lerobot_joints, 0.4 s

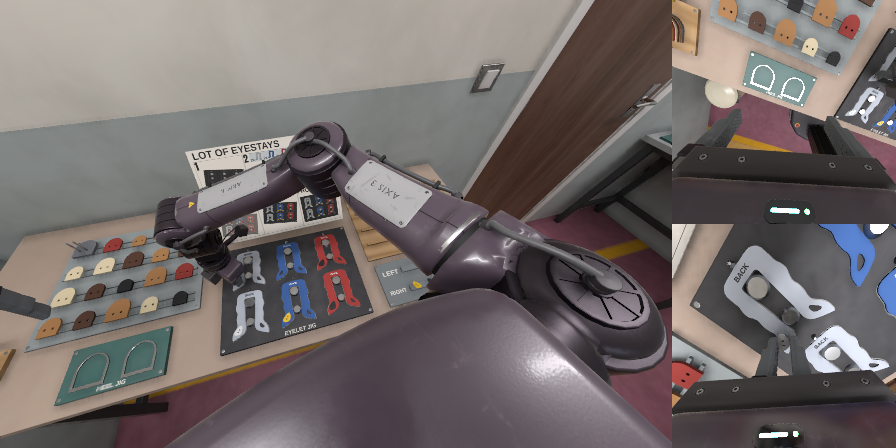R joints 89 -7 -114 66 -68 8 44, 487 72 29, 0 0 -100, -86 -50 0, 15. L joints -22 131 22 108 -71 34 129, 446 363 273, 0 0 -100, 0 -100 0, 110. Torso joints 798. Base. Head -31 53. Camera 120 -36 633, 51 -32 -80, -52 -85 0
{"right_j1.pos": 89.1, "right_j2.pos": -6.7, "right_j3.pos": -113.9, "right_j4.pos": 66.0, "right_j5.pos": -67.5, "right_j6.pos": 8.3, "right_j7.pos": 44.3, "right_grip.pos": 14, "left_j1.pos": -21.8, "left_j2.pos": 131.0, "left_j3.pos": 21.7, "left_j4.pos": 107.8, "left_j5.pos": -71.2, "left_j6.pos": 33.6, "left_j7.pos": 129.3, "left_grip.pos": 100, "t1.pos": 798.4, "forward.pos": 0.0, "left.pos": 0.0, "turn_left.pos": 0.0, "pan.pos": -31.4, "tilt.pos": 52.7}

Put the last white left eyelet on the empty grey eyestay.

{"right_j1.pos": 89.0, "right_j2.pos": -6.5, "right_j3.pos": -114.1, "right_j4.pos": 66.3, "right_j5.pos": -67.4, "right_j6.pos": 8.2, "right_j7.pos": 44.0, "right_grip.pos": 7, "left_j1.pos": -21.8, "left_j2.pos": 131.0, "left_j3.pos": 21.7, "left_j4.pos": 107.8, "left_j5.pos": -71.2, "left_j6.pos": 33.6, "left_j7.pos": 129.3, "left_grip.pos": 100, "t1.pos": 798.3, "forward.pos": 0.0, "left.pos": -0.2, "turn_left.pos": 0.0, "pan.pos": -31.4, "tilt.pos": 52.7}
